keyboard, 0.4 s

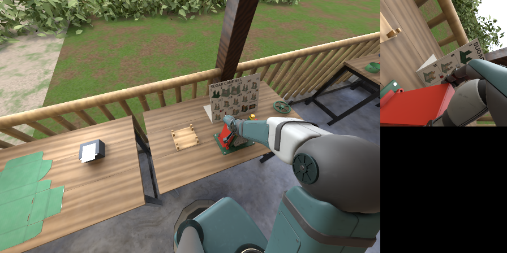R 232 651 409, 31 94 13, -34 -2 94, 79, tips 15 1 126, 21 94 127, 5 94 126. Base. Head 60 57. Camera 1628, 0 84 54, 100 0 0

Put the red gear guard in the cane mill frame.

> f10 x15
